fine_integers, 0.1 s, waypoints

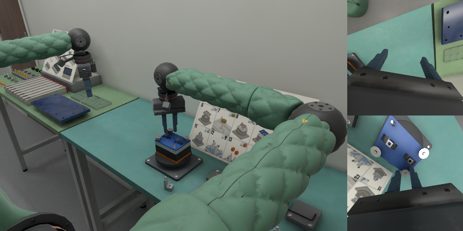R 775 70 969, 0 0 -100, -62 79 0, 24. L 785 459 1064, 0 0 -100, 71 71 0, 88. Camera 6 -389 1487, 77 44 -46, 47 -88 -5
77539,6982,96866,10247,-29663,-38,2438,78467,45931,106363,11992,29029,-29,8810

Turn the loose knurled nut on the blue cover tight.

77545,6923,96924,11338,-29263,-47,38,78492,45886,106326,12181,28960,-26,8810
